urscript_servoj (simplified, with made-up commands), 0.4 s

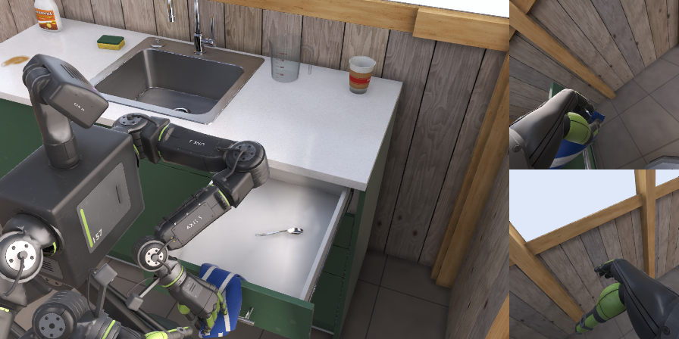R joints 37 65 -4 135 -126 79 -76, 471 -270 1098, 58 62 -54, 76 -65 6, 96, tips 15 -12 123, 21 106 124, 4 106 125, -13 107 122, -28 104 102. L joints 95 0 -105 118 55 -96 119, 351 -64 837, 1 7 -100, -100 0 -1, 0, tips 19 -44 120, 20 -59 125, 5 -41 123, -12 -47 121, -28 -87 110. Torso joints 334. Camera 708 -634 1832, -29 72 -63, 93 38 1
right: servoj([0.6475, 1.1275, -0.0612, 2.3486, -2.2052, 1.3792, -1.3271])
right: rq_move(0)
right: set_thumb([0.015, -0.012, 0.123])
right: set_index([0.021, 0.106, 0.124])
right: set_middle([0.004, 0.106, 0.125])
right: set_ring([-0.013, 0.107, 0.122])
right: set_little([-0.028, 0.104, 0.102])
left: servoj([1.6506, -0.0022, -1.8368, 2.0565, 0.9685, -1.6760, 2.0794])
left: rq_move(255)
left: set_thumb([0.019, -0.044, 0.120])
left: set_index([0.020, -0.059, 0.125])
left: set_middle([0.005, -0.041, 0.123])
left: set_ring([-0.012, -0.047, 0.121])
left: set_little([-0.028, -0.087, 0.110])
set_torso([0.334])

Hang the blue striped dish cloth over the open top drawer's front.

right: servoj([0.6461, 1.1278, -0.0598, 2.3484, -2.2047, 1.3784, -1.3274])
left: servoj([1.6302, -0.0029, -1.8616, 2.0499, 0.9478, -1.6693, 2.0816])
left: set_thumb([0.017, -0.047, 0.119])
left: set_index([0.020, -0.051, 0.122])
left: set_middle([0.005, -0.041, 0.122])
left: set_little([-0.028, -0.086, 0.110])
